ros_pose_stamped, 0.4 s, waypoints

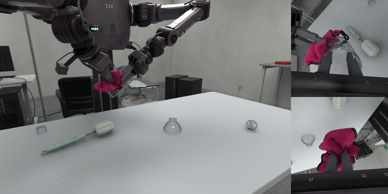R 449 -29 241, -53 45 -72, -82 -50 29, 8. L 414 18 227, 24 -78 -58, -73 25 -64, 32. Base. Camera 1036 -98 336, -91 31 -27, 33 94 -2
right_pose: {position: {x: 0.4488, y: -0.0290, z: 0.2408}, orientation: {x: -0.781, y: 0.499, z: 0.373, w: 0.053}}
right_gripper: {position: 0.0084}
left_pose: {position: {x: 0.4141, y: 0.0184, z: 0.2266}, orientation: {x: 0.415, y: -0.785, z: 0.452, w: 0.083}}
left_gripper: {position: 0.0321}
base: {forward: 0.0000, left: 0.0000, turn_left: 0.000}

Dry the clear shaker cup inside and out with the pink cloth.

right_pose: {position: {x: 0.4404, y: -0.0332, z: 0.2406}, orientation: {x: -0.777, y: 0.521, z: 0.334, w: 0.117}}
right_gripper: {position: 0.0042}
left_pose: {position: {x: 0.4135, y: 0.0169, z: 0.2276}, orientation: {x: 0.713, y: -0.528, z: 0.376, w: 0.267}}
left_gripper: {position: 0.0463}
base: {forward: 0.0001, left: 0.0000, turn_left: -0.001}
